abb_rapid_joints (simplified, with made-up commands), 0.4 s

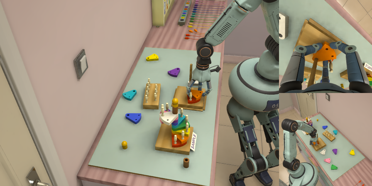R joints 99 24 124 18 34 -84, -88 -403 64, -1 -3 -100, 86 -50 1, 44, tips 0 -18 145, 19 11 145, -44 25 146. Torso joints 205. Base. Camera 905 -1017 978, -75 23 -62, 34 94 -7
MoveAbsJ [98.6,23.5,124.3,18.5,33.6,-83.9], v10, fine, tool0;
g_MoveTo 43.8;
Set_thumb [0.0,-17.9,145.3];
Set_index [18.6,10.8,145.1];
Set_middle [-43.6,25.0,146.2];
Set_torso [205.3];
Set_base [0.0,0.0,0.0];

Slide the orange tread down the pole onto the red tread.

g_MoveTo 70.8;
Set_thumb [0.0,-30.2,144.5];
Set_index [27.4,16.1,143.8];
Set_middle [-58.0,33.5,145.6];
Set_base [0.2,-0.1,0.0];
